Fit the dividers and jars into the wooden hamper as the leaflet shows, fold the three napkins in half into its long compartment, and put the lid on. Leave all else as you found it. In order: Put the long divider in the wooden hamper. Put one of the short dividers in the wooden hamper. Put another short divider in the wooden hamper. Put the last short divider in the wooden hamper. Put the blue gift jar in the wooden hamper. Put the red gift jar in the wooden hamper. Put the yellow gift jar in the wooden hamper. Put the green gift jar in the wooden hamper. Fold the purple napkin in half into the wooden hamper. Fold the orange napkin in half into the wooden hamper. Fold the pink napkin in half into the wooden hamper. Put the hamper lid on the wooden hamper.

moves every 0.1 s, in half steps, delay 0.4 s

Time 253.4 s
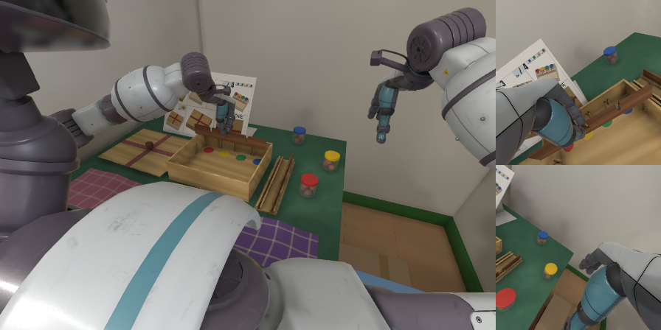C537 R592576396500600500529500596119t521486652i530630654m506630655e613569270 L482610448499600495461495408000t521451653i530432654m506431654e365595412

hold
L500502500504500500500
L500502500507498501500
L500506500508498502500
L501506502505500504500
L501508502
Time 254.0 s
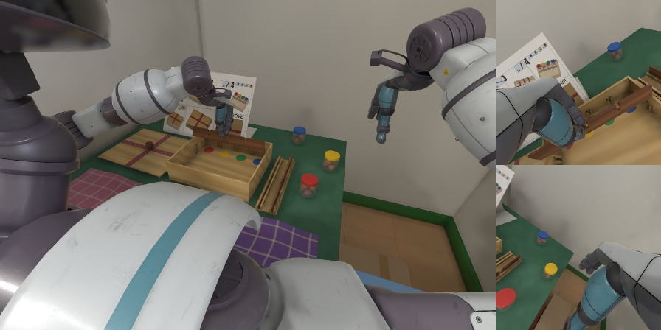C537 R592576396500600500529500596119t521486652i530630654m506630655e613569270 L482613449499600495464495407000t521451653i530432654m506431654e365596412

L503508501
L503506498
L503504498
L502502499
L500504500499500498500
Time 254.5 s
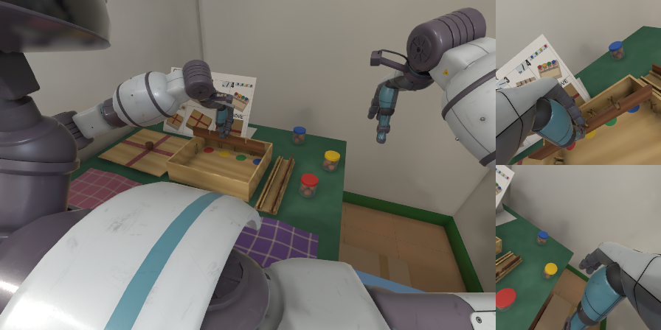C537 R592576396500600500529500596119t521486652i530630654m506630655e613569270 L482614449497600500464498407000t521451653i530432654m506431654e365596412

L500506500498500497500
L498508501497500495500
L497510502
L497510502500500496500
L498512501
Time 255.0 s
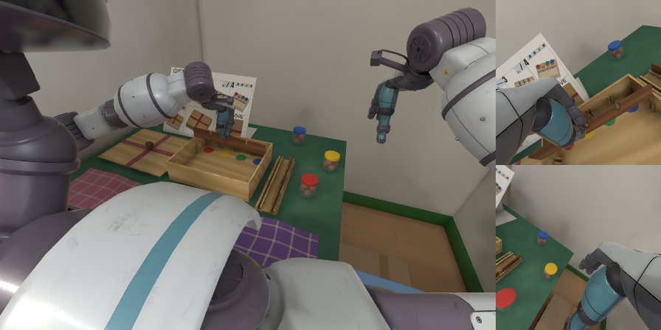C537 R592576396500600500529500596119t521486652i530630654m506630655e613569270 L482615449497600499464498407000t521451653i530432654m506431654e365597412

L500514500
L500516500
L500516500
L499516498
L499512498e497500499
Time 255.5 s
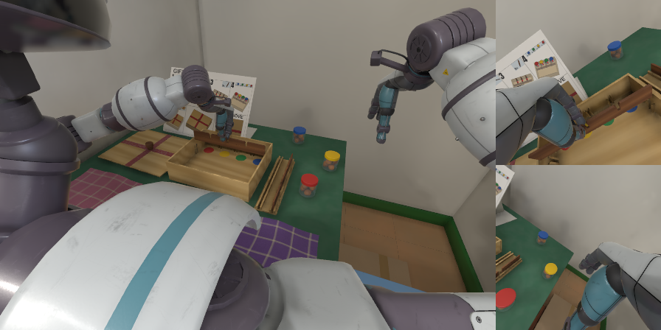C537 R592576396500600500529500596119t521486652i530630654m506630655e613569270 L482617449500600498464498407000t521451653i530432654m506431654e363599410

L500508500e496498500
L500504500
hold
hold
hold
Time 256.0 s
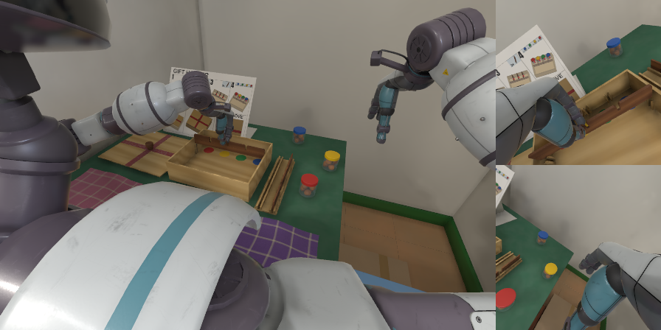C537 R592576396500600500529500596119t521486652i530630654m506630655e613569270 L482621449500600498464499407000t521451653i530432654m506431654e362601410

L500502500499500498500
L500504500
L498508501
L500510500
L500512500
L500512500
